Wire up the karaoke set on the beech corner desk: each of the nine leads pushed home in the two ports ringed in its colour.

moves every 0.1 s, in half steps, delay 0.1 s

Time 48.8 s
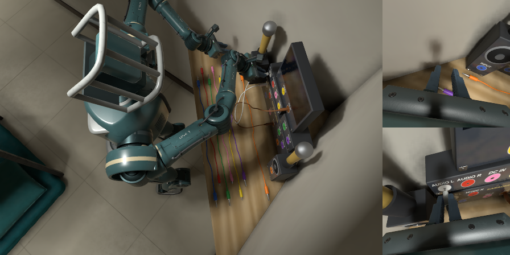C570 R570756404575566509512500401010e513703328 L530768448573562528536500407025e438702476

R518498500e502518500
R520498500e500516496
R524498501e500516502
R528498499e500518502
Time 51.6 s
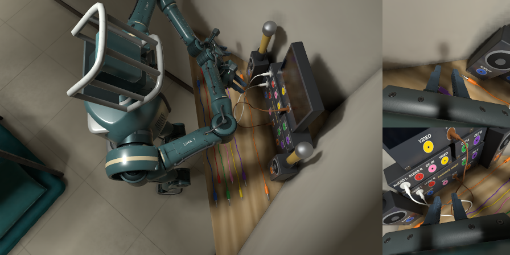C570 R545747378571565472464500407024e517705321 L531768444566563541553500415025e449702475

R513502391498540500500 L499502472500462500500
R511500391498540500500e516440454 L499500474500460502500
R511504391498540500500e511428455 L499502474500460502500
R511502393498542500500e505426460 L497504475500462502500
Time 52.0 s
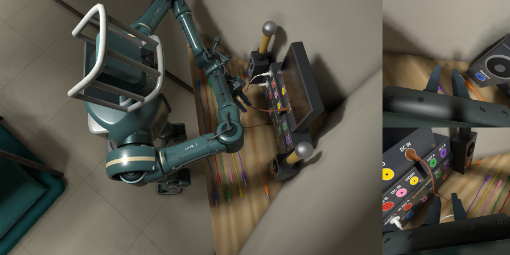C570 R547748356561564453440499420024e522696311 L531769438552563558575500434025e467705469

R504508396498540500500e502442462 L497508477500462500500
R500518399498540500500e500454468 L496518483500462500500
R493528405498540500500e499466474 L495524489500462500500
R485542410500540500500e503488474 L495530493500460502500
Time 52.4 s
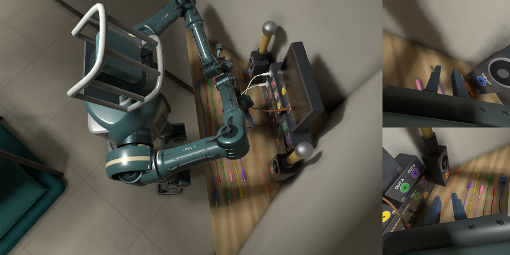C570 R548751334546563437420499441024e522683303 L530771434534563569590499457025e481709461

R478552415500540500500 L495532493500460502500e536520466
R475560421498538500500 L493534493500462502500e538504464
R477566423498536500500 L493534495500462500500e541494461
R484572432498534498500 L493532495500464500500e534498464
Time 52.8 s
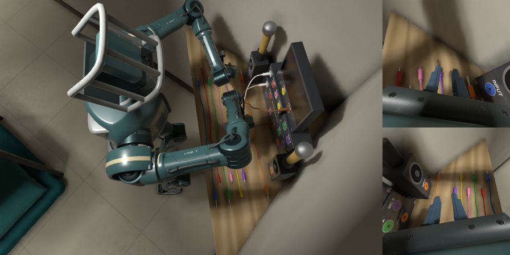C570 R543762317527562427406499465024e524685296 L528778433512564576599500484025e489713453

R495576443500530498500 L495530493498466500500e528500469
R505576458500522500500 L495526493498472502500e523498473
R509568471500516500500e503558488 L496520496498478500500e519494478
R510552483500510500500e501550492 L498512498500486500500e514492484
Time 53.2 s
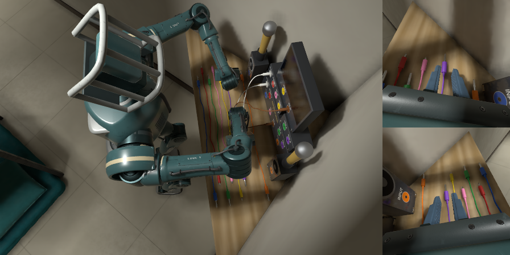C570 R543778306512562423401500484024e526696291 L527784432495564576600500506025e495713446

R507536491500506500500 L500506500500492500500e509494489
R504518496 Le504492496
hold
hold
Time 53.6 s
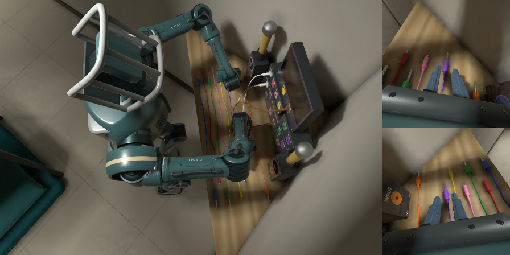C570 R544784304509562422401500488024e526703290 L527785432491564576599500512025e497711444

hold
R503504494 L499504506
R503512488502500500500 L498510514
R505520478504500500500 L497520522500498500500
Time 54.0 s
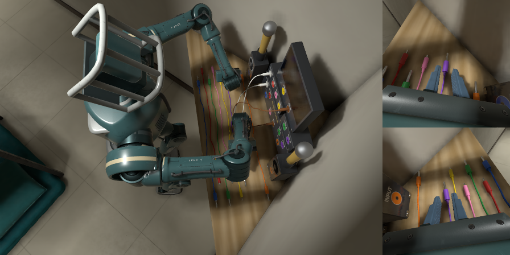C570 R544785303509562422401500488024e526703290 L527786432491564576599500512025e497711444

R505526472504498500500 L497524526
R505528474504498500500 L497526524500498500500
R502526482 L498524518
R501522490 L499522510
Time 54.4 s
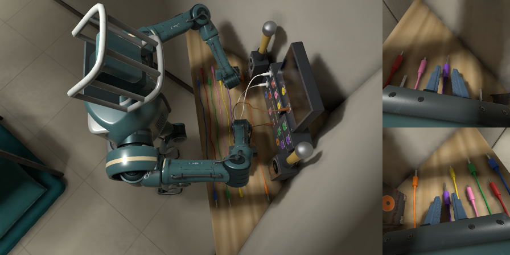C570 R545790298510564424401500487024e526705286 L527790437490564576599500513025e495713446

R500518496 L499518506
R502512498 L500514502
R500508500 L500508502
R500504500 L500504500
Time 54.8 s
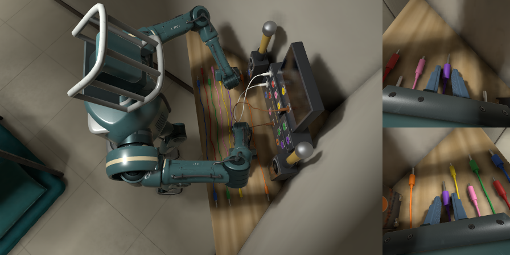C570 R546793297510564424401500487024e526708285 L526794438490564576599500513025e495715446

hold
hold
R500502500500500500476 L500502500500500500476
R500504500
hold
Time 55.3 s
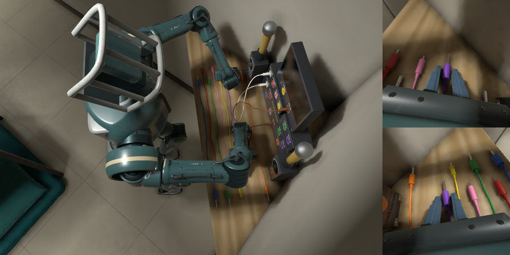C570 R546793297510564424401500487018e526708285 L527794438490564576599500513021e495715445

hold
hold
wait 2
R498498500502494502500 L498490500500504502500
R498492500502490502500 L500476498500510502500
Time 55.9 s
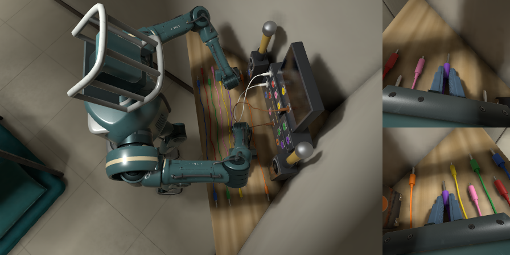C570 R546793297510564424401500487013e526708286 L527794438490564576599500513013e495715445

R500480500500482500500 L503456492500518500500
R502470500500476500500e502462496 L504446482500524500500
R504464502500468500500e503454494 L507438473500532500500
R505462507500464500500e501458488 L508436463500536500500e497476506
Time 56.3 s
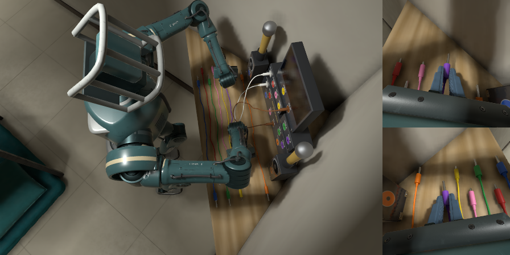C570 R546789297521565427404500472013e526703284 L527785436501564577600500498013e494710448

R507464513500462502500e498474480 L509438455500538500500e504456500
R510466519500462500500e499480478 L510442451500538500500
R511470523500460500500 L510444447500540500500
R513470526500460500500 L510446447500540500500
